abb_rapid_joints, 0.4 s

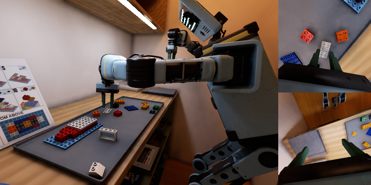R joints 151 46 -90 113 -59 102 -110, 402 -201 1125, -1 0 -100, 0 100 0, 110. L joints 111 45 -84 82 84 -91 -30, 585 312 882, -1 2 -100, 91 41 0, 31. Torso joints 387. Camera 115 890 1125, 43 -87 -22, -89 -46 6
T_ROB_R: MoveAbsJ [151.4,46.3,-90.4,113.4,-58.9,102.1,-109.6], vmax, fine, tool0;
T_ROB_R: g_MoveTo 110.0;
T_ROB_L: MoveAbsJ [111.2,45.2,-83.7,81.8,84.3,-91.5,-29.7], vmax, fine, tool0;
T_ROB_L: g_MoveTo 30.7;
Set_torso [387.3];

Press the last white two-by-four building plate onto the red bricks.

T_ROB_R: MoveAbsJ [151.5,46.4,-90.4,113.4,-58.8,102.2,-109.6], vmax, fine, tool0;
T_ROB_L: MoveAbsJ [110.6,44.9,-83.7,81.7,83.9,-90.6,-29.7], vmax, fine, tool0;
